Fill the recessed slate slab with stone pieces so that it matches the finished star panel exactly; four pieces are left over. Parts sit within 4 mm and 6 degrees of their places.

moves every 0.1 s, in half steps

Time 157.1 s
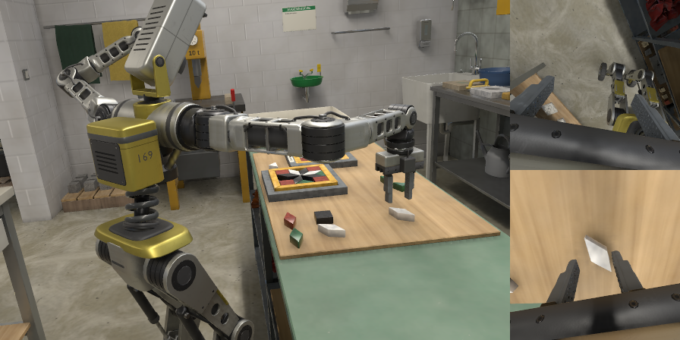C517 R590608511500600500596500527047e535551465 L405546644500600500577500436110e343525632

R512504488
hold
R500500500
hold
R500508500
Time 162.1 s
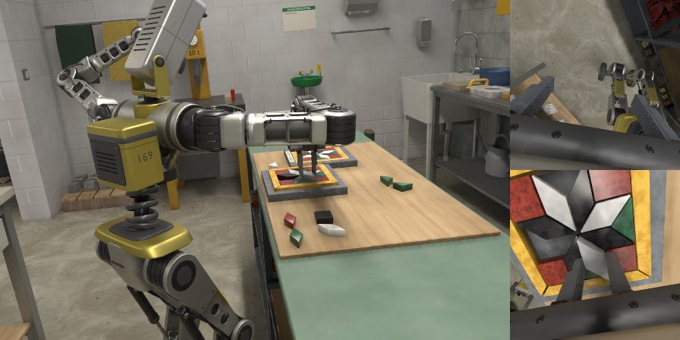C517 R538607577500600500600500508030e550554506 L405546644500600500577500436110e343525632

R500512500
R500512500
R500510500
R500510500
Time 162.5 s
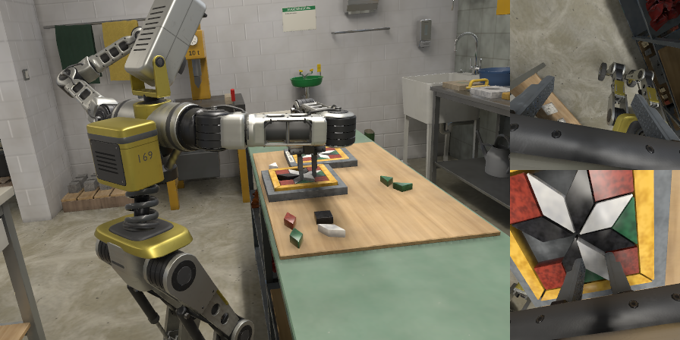C517 R538610577500600500600500508030e550555506 L405546644500600500577500436110e343525632

hold
hold
hold
R500500500500502500510
R500500500500502500505
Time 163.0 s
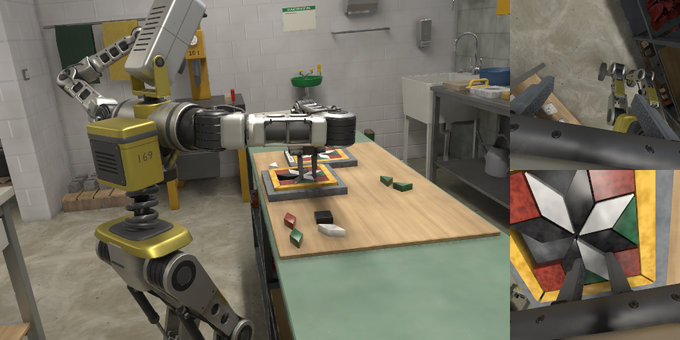C517 R538610577500600500600500507034e550556506 L405546644500600500577500436110e343525632

R500500500500500500500
hold
R500496500
R500486500
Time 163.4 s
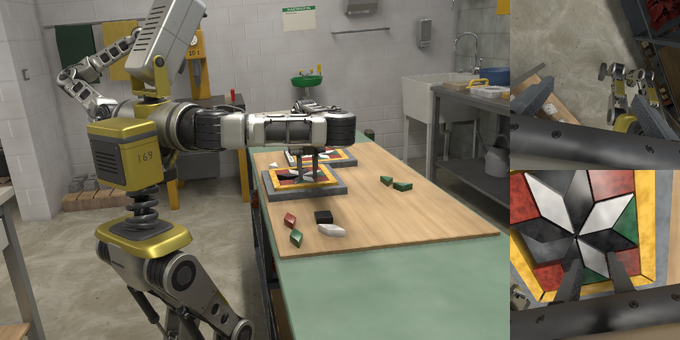C517 R538610577500600500600500507035e550556506 L405546644500600500577500436110e343525632

R509480500
R527482499
R552488497500498500511
R579488496
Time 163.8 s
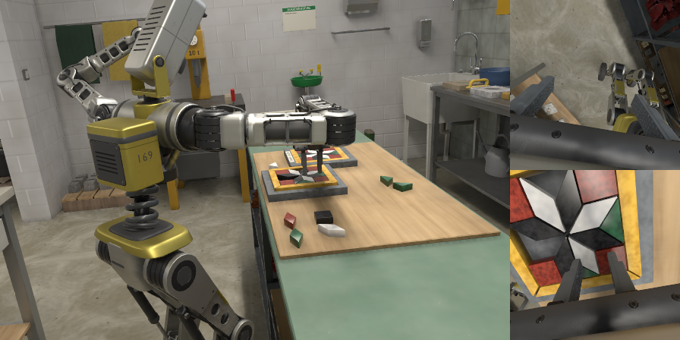C517 R544607577500600500600500508046e550554505 L405546644500600500577500436110e343525632

R596490495500498500500
R600492497
R600494497500498500500
R600496497
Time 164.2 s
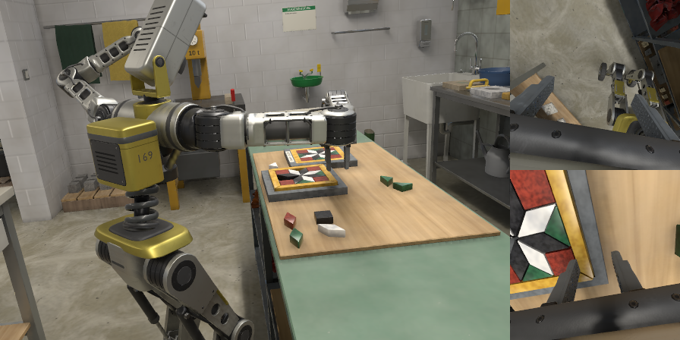C517 R562605577499600500600501509046e550554506 L405546644500600500577500436110e343525632

R601502495501498498500
R601506495
R601508495499498497500
R600510497
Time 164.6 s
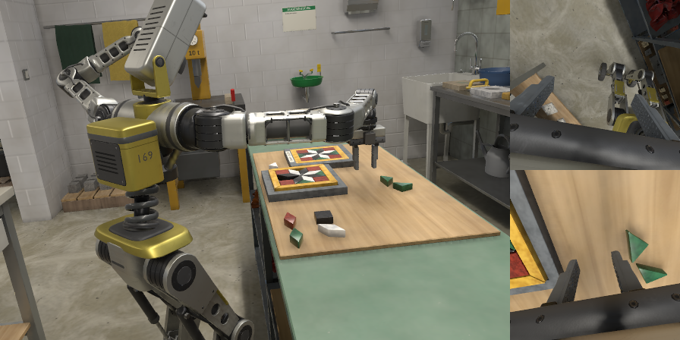C517 R586606575499600500599501510046e550554513 L405546644500600500577500436110e343525632

R590512499501498498500
R571512499501498498500
R545510498
R520506500499498497500
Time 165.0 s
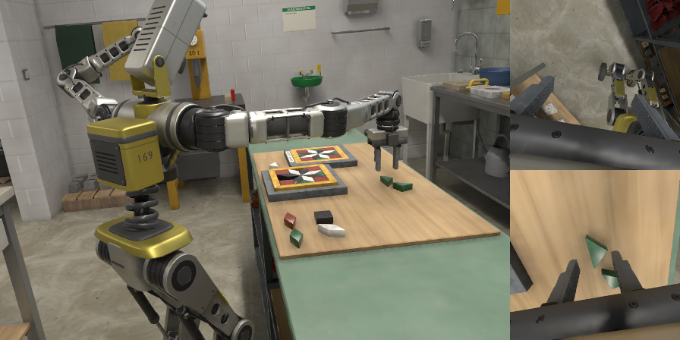C517 R601608575499600500599501511046e548554526 L405546644500600500577500436110e343525632

hold
hold
R500516500
R500532500
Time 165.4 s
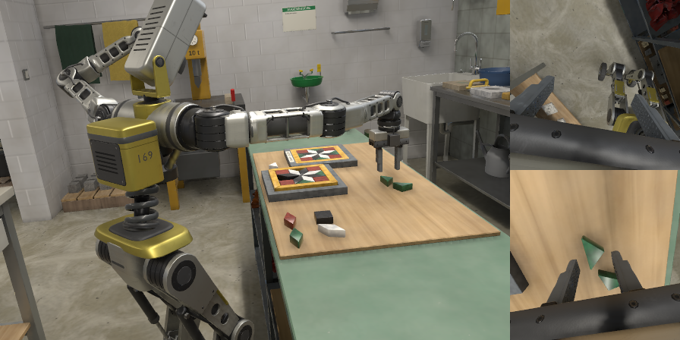C517 R602609575500600500599500512046e548554527 L405546644500600500577500436110e343525632

R500536500
R500528500
R500516500
R500506500
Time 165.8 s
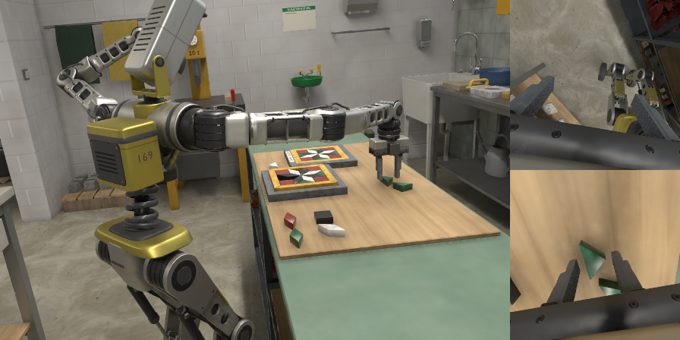C517 R602615575500600500599500512046e548557527 L405546644500600500577500436110e343525632

R500502500
R500502500500502500473
R500500500
R500500500500500500500
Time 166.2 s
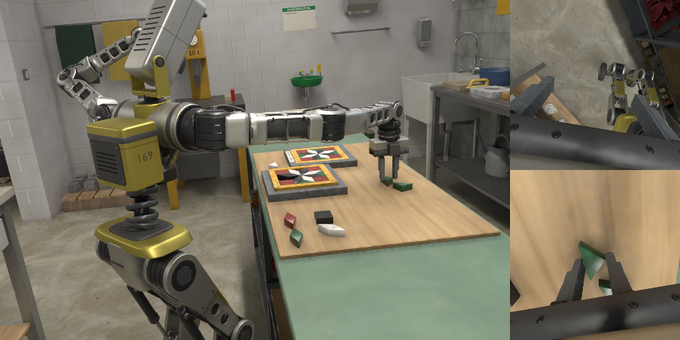C517 R602615575500600500599500511031e548557527 L405546644500600500577500436110e343525632

hold
R500498500
R500488500
R500474500
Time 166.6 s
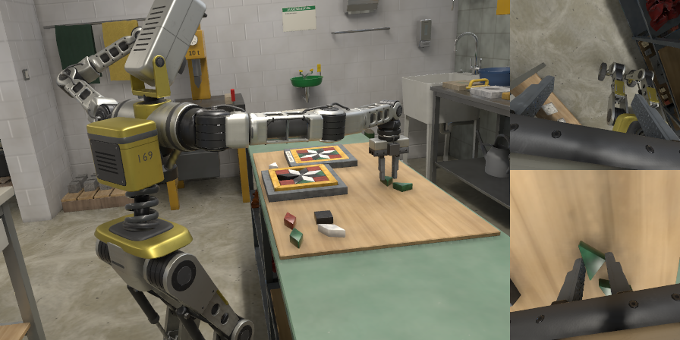C517 R602615575500600500599500512029e548557527 L405546644500600500577500436110e343525632

R500458500
R497452501
R481462503
R460480506
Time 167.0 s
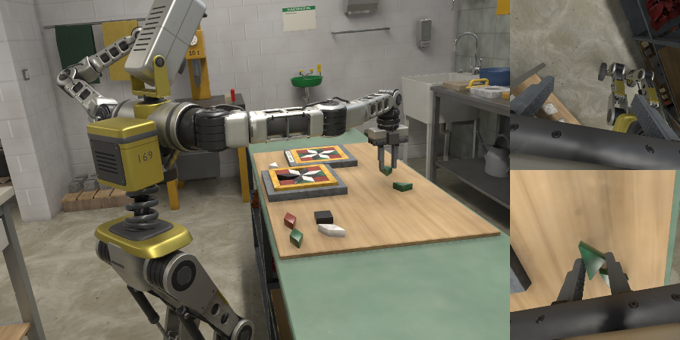C517 R601607575500600500599500512029e548553525 L405546644500600500577500436110e343525632

R432488509 L500500500
R412488511499502502500
R402488513e504492451
R399490514
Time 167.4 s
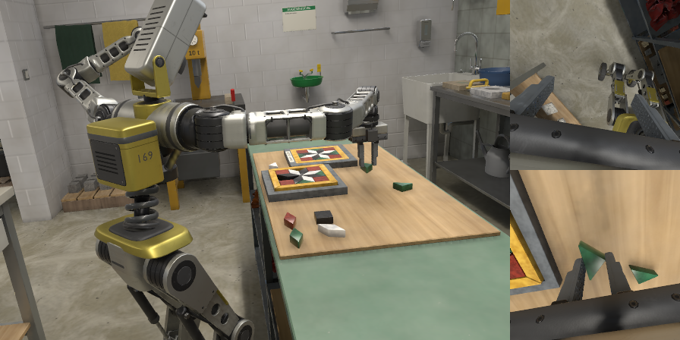C517 R586604577501600500599499511029e550552513 L405546644500600500577500436110e343525632

R399492514501502503500
R399492514
R400496512
R399498514499502502500
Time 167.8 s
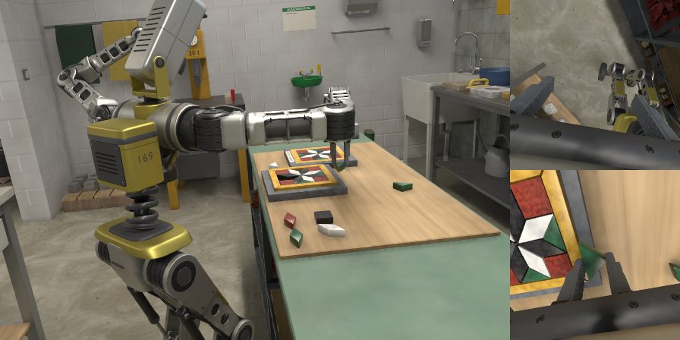C517 R562602580500600500599500510029e550552509 L405546644500600500577500436110e343525632

R401498515
R401500515
R399502514500500500500
R399504514500502500500
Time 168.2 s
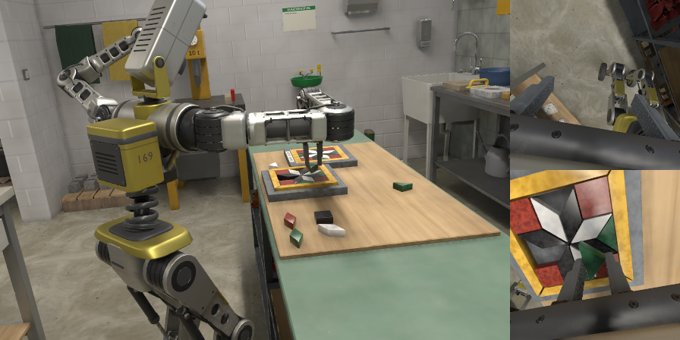C517 R541602583500600500600500509029e550553511 L405546644500600500577500436110e343525632

R401504515
R407506513
R423508510
R447508507499502502500
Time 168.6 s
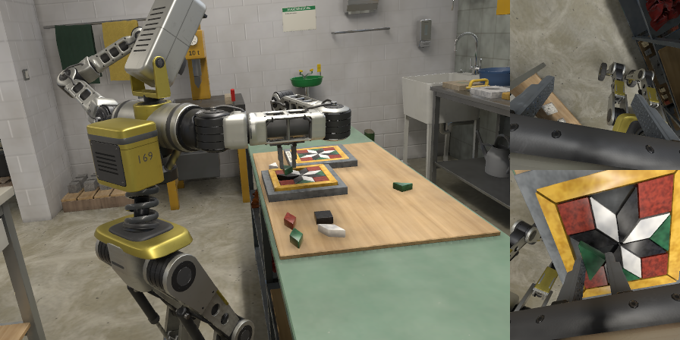C517 R521603585501600500600499508029e549554519 L405546644500600500577500436110e343525632

R472504505
hold
hold
hold
R500502500
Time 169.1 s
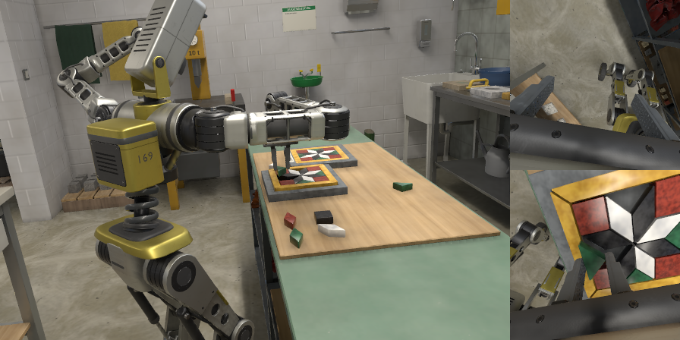C517 R518604586500600500600500507029e549554521 L405546644500600500577500436110e343525632

R501508498
R501512498
R503512499
R502510501
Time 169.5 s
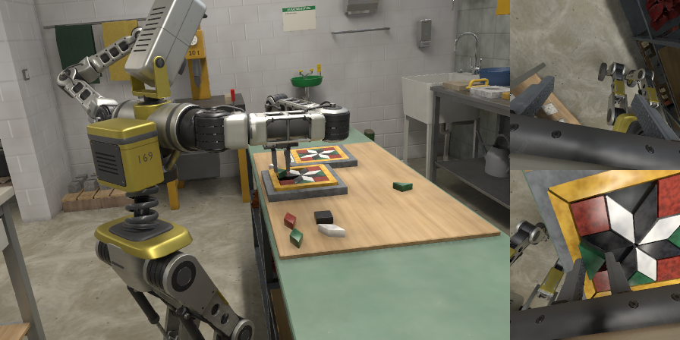C517 R518606586500600500600500507029e549555521 L405546644500600500577500436110e343525632

R500510500
R498510499
R500512500
R500512500
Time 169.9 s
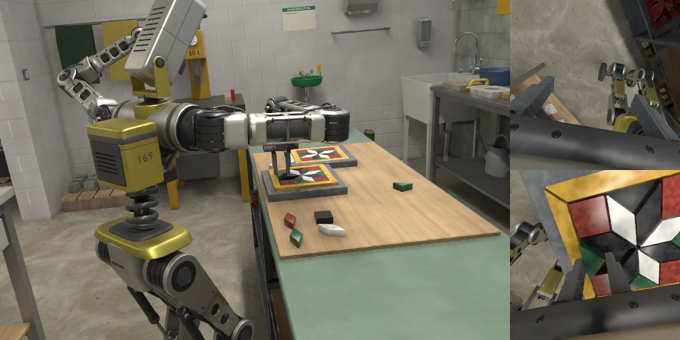C517 R518608586500600500600500507029e549556521 L405546644500600500577500436110e343525632

R500512500
R500510500
hold
hold
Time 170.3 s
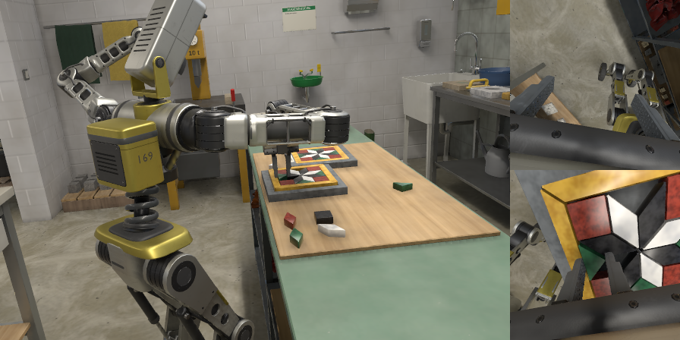C517 R518610586500600500600500507029e549557520 L405546644500600500577500436110e343525632

hold
R500500500500500500510
R500500500500500500505
hold
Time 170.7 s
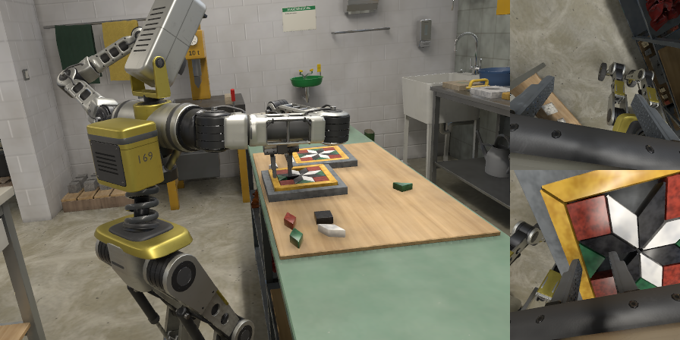C517 R518610586500600500600500507039e549557520 L405546644500600500577500436110e343525632

hold
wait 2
R500494500
R500486500
R504480491500498500500
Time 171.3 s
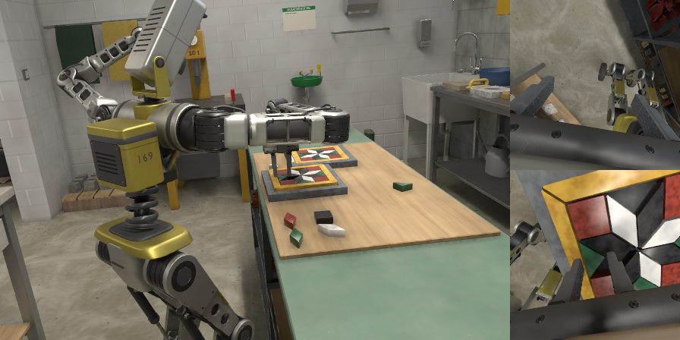C517 R518609586500600500600500507034e549557520 L405546644500600500577500436110e343525632

R513482471500494500500
R523486443500490500512e506486433
R531486415500486500500e503484405
R536488400500486500500e495486384 Le499496497
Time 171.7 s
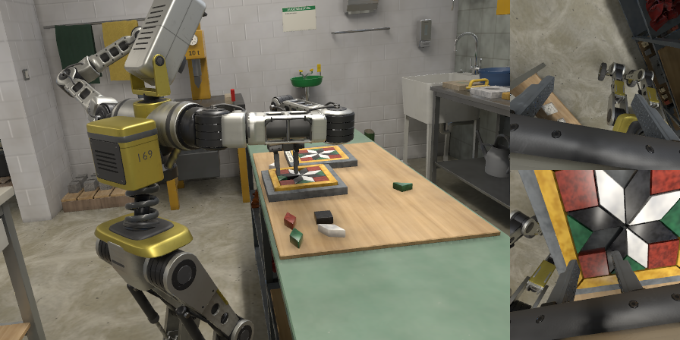C517 R523605574500600500599500514046e550554508 L405546644500600500577500436110e343525632

R536490396500486500500
R537490394500486500500
R533494392500486500500
R530496393498486499500
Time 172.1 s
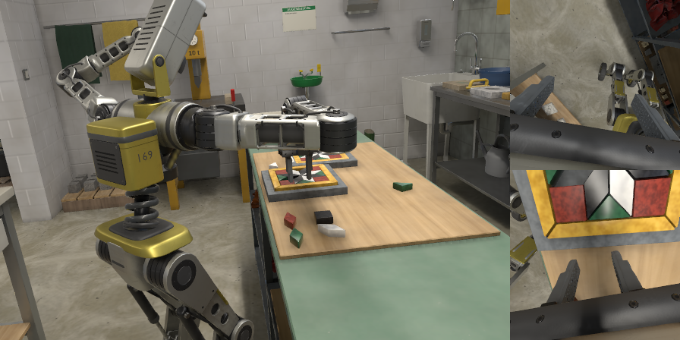C517 R530604552500600501597500524046e544552480 L405546644500600500577500436110e342524632

R528498392498486499500
R528502392497486501500
R527504391499486502500
R522506392500486500500e407494410
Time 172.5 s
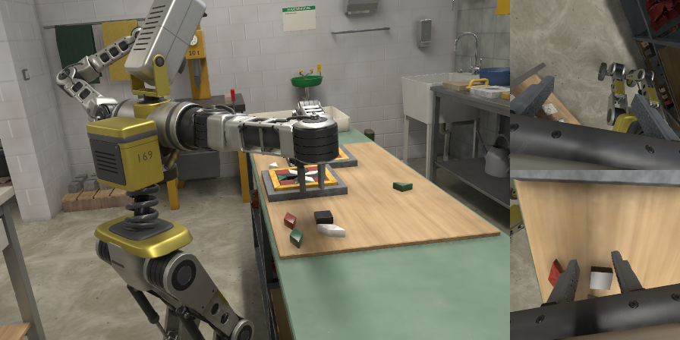C517 R537604529500600501594500534046e528549457 L405546644500600500577500436110e342524632

R520508391498486499500e402496421
R520510391498484499500
R519514390498484499500
R515514402500486500500
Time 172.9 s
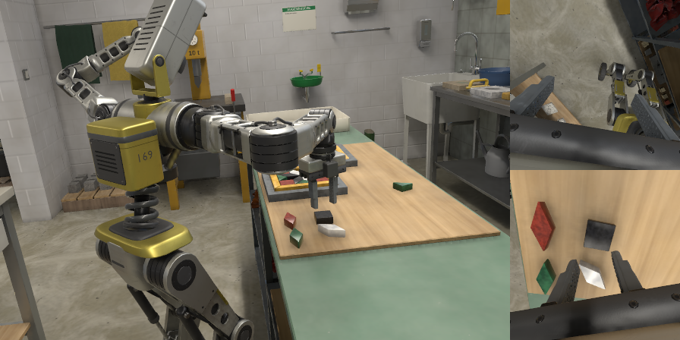C517 R541606505500600500590500544046e507547442 L405546644500600500577500436110e342524632

R511514426500488500500
R507510455498492499500
R502506481498496499500
hold
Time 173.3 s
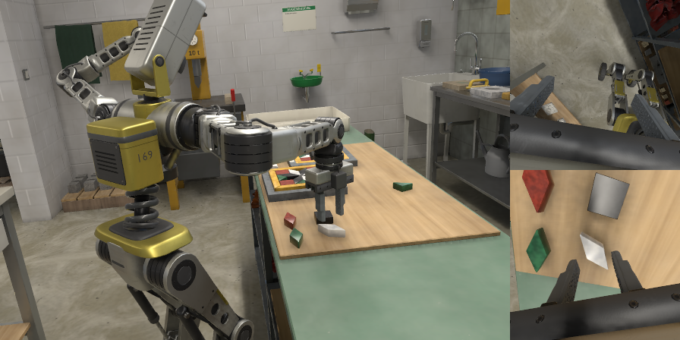C517 R542608495500600500587500550046e497546438 L405546644500600500577500436110e342524632

hold
hold
hold
R502516501
R502530501e504506500
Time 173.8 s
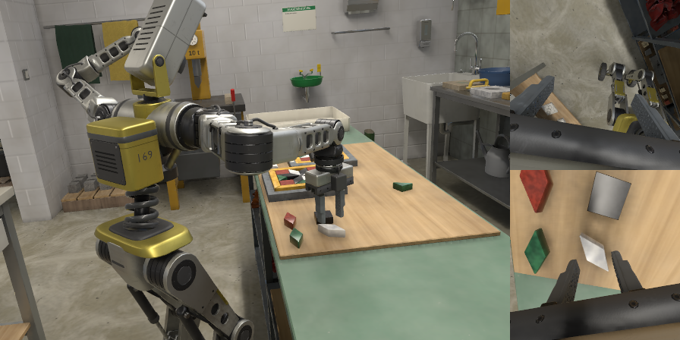C517 R542610495500600500587500550046e498546438 L405546644500600500577500436110e342524632

R500534500
R500528500
R500516500
R500506500
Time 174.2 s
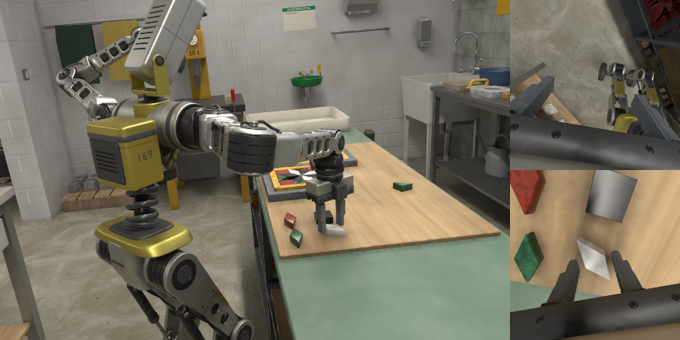C517 R543615495500600500587500550046e499546439 L405546644500600500577500436110e342524632

R500502500
hold
R500500500500500500474
hold
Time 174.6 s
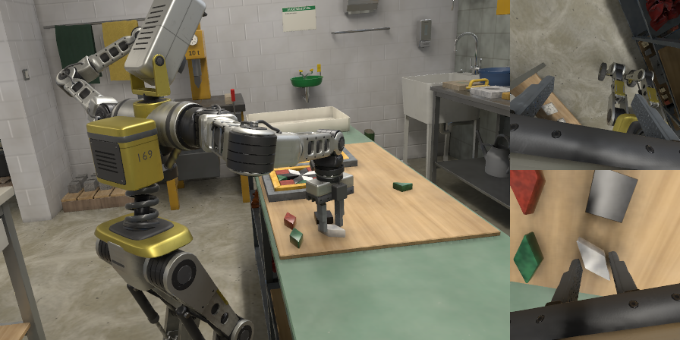C517 R543615495500600500587500550030e499546439 L405546644500600500577500436110e342524632

hold
hold
R500498500
R500488500
R500476500
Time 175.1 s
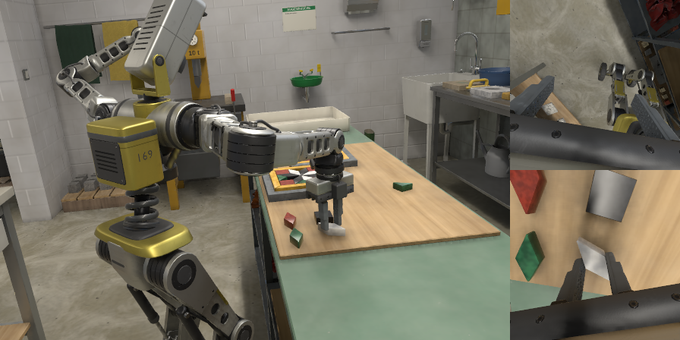C517 R543615495500600500587500550030e499546439 L405546644500600500577500436110e342524632

R500460500
R498452504499498502500
R497462521499488502500e515504505
R494480543500478500500e533510510
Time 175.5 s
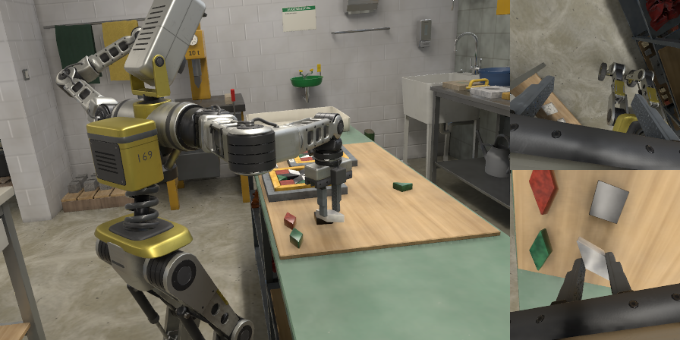C517 R542606497500600500584500555030e499546439 L405546644500600500577500436110e342524632

R490488572500470500500e560508522
R487488593500466500500e583508535
R483488602500464500500
R483490606502464501500
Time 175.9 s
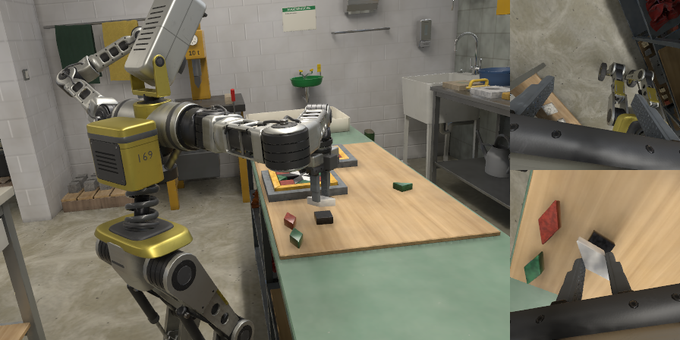C517 R539603517500600500567500574030e515548446 L405546644500600500577500436110e342524632

R481492606502466501500
R482494604500466500500
R480494603500464500500
R479496605502464501500
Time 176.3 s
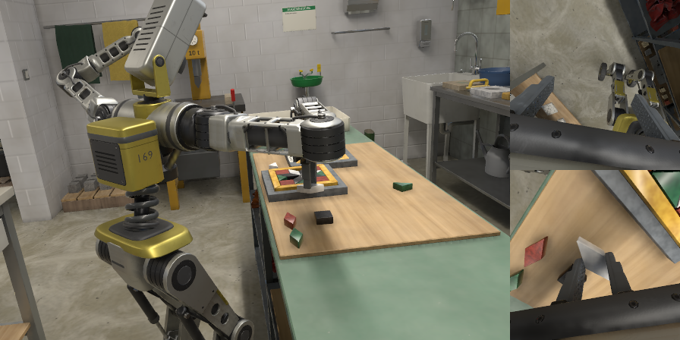C517 R535602539500600499546501589030e535550465 L405546644500600500577500436110e342524632

R478498604502466501500
R478500604500466500500
R476502603501464498500e544504616
R474504602503464499500
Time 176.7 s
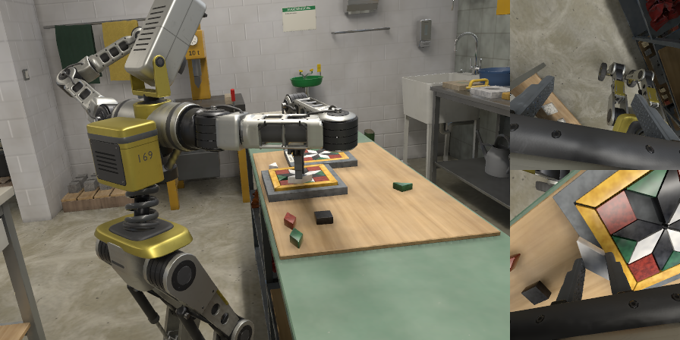C517 R529602561500600499521500598030e547553489 L405546644500600500577500436110e342524632

R474504602502464501500
R476506599502466501500
R480508579500468500500
R484506554500472500500
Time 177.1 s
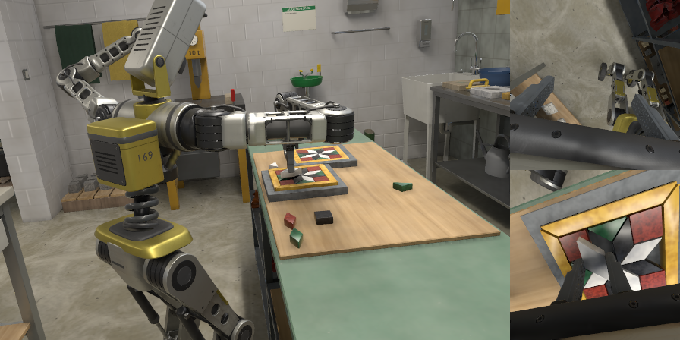C517 R525603579500600499500501600030e550554511 L405546644500600500577500436110e342524632

R492504527502484501500
hold
R502500501
hold
R500500500
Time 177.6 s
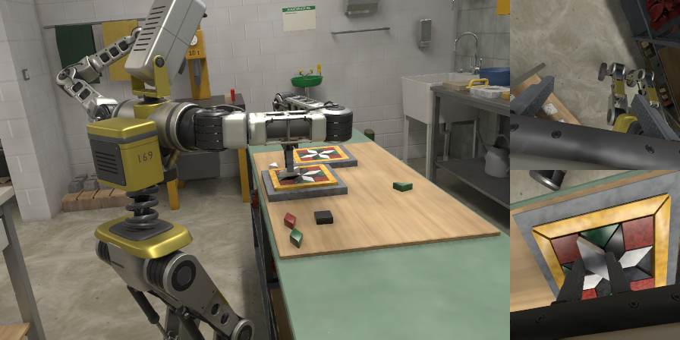C517 R524604582499600500493500600030e550554515 L405546644500600500577500436110e342524632

R500504500
R501508498501498498500
R503512499
R500512500
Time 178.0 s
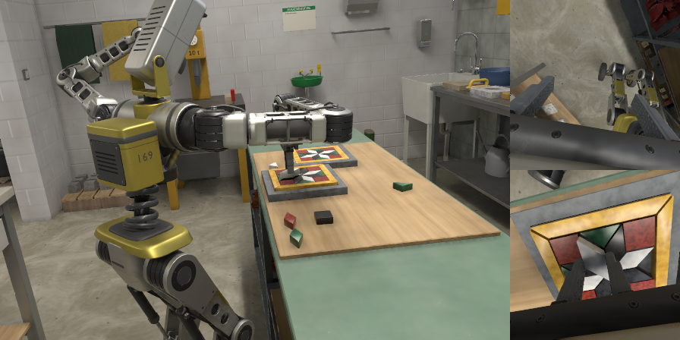C517 R524605582500600501492499600030e550555515 L405546644500600500577500436110e342524632

R500510500
R500510500
R500510500
R500512500
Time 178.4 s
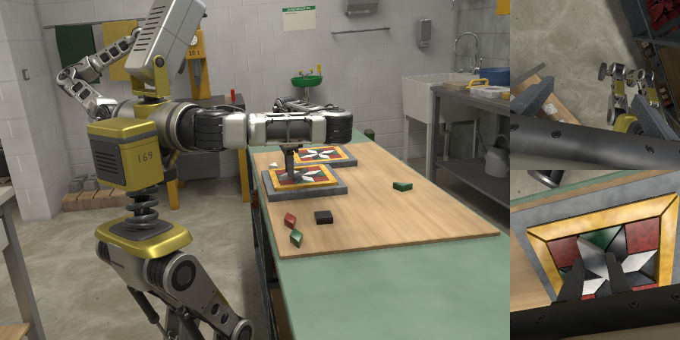C517 R524608582500600501492500600030e550556515 L405546644500600500577500436110e342524632

R500512500500502500500
R500510500
R500508500
hold
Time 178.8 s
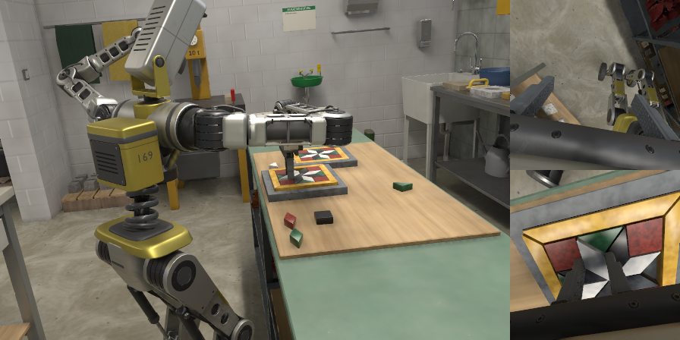C517 R524610582500600501493499600030e549557514 L405546644500600500577500436110e342524632

hold
hold
R500500500500500500510
R500500500500500500505
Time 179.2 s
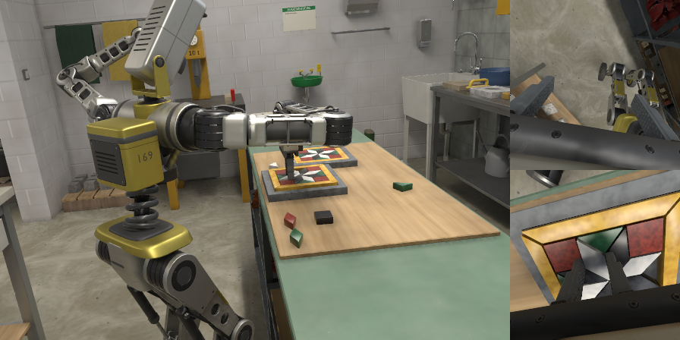C517 R524610582500600501493500600031e549557515 L405546644500600500577500436110e342524632

hold
hold
R500496500
R500486500
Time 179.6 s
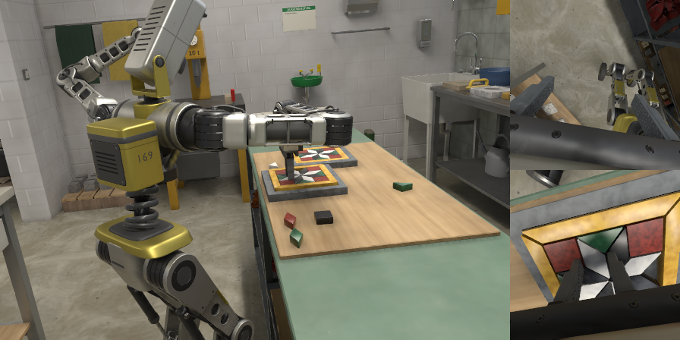C517 R524610582500600500493500600035e549557515 L405546644500600500577500436110e342524632

R508480497500502500500
R526482492500506500500
R550486485500510500511
R578486478500514500500
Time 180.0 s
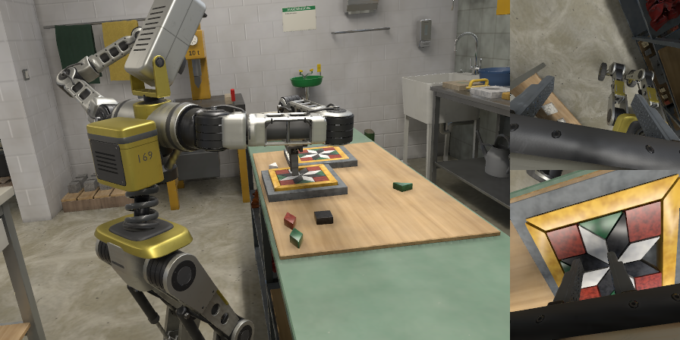C517 R530606581500600500497500600045e550555511 L405546644500600500577500436110e342524632

R594486472500514500500
R598488472500514500500
R598492472500514500500
R598494472498514499500
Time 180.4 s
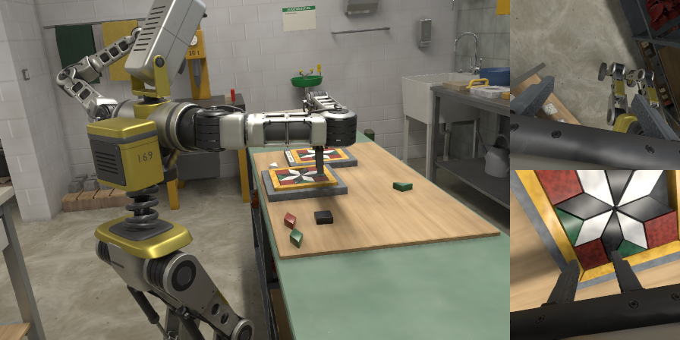C517 R550604575500600501507499600046e550554503 L405546644500600500577500436110e342524632

R599496470498514499500e498490479
R598498472500514500500
R598502472500514500500
R598504472501514498500
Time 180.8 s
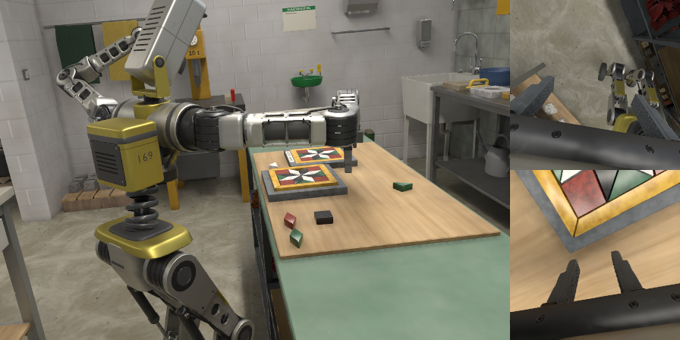C517 R571604569499600500518500598046e549553500 L405546644500600500577500436110e342525632

R598506472501514498500
R596508471499514497500
R598510472498514499500
R598512472500512500500
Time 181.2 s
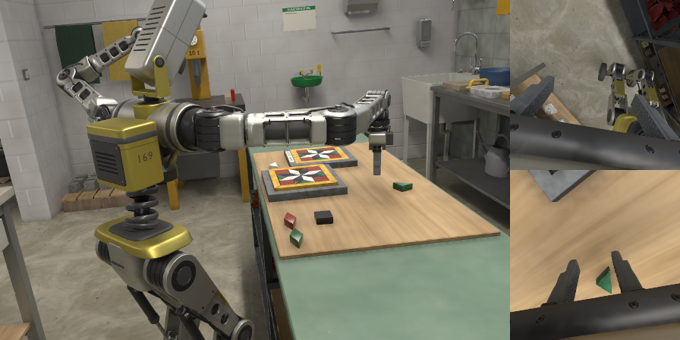C517 R592605563499600500528500596046e550553505 L405546644500600500577500436110e342524632

R589514476501512498500
R567514482499512497500
R542510490499510497500
R520506496
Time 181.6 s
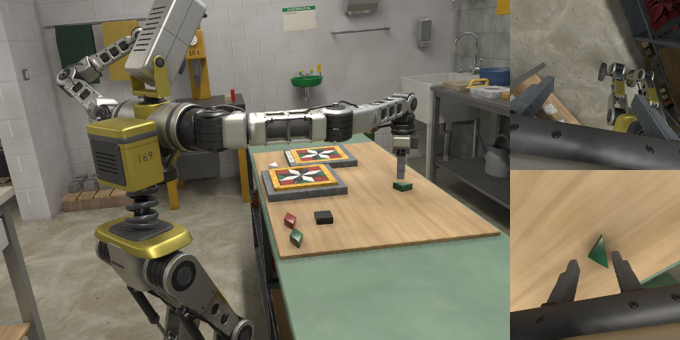C517 R607608558499600500536500593046e550554515 L405546644500600500577500436110e342524632

R506502501
hold
hold
hold
